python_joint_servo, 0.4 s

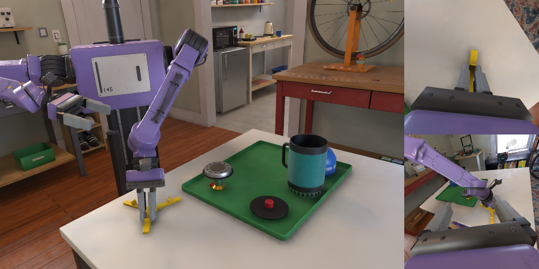R joints 127 78 44 138 126 7 -36, 421 -87 254, 45 85 -28, 86 -49 -9, 94. L joints 107 -1 37 77 83 35 60, 605 9 18, 47 -11 -87, -24 -97 -1, 15. Torso joints 730. Camera 1281 4 506, -90 22 -37, 26 96 -6
right.servo_j([2.219, 1.353, 0.770, 2.414, 2.205, 0.126, -0.636])
right.gripper.move(0.094)
left.servo_j([1.871, -0.012, 0.644, 1.346, 1.452, 0.611, 1.046])
left.gripper.move(0.015)
torso.move(0.730)

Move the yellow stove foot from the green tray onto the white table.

right.servo_j([2.219, 1.357, 0.772, 2.415, 2.204, 0.131, -0.639])
left.servo_j([1.873, -0.012, 0.643, 1.348, 1.448, 0.609, 1.053])
left.gripper.move(0.040)
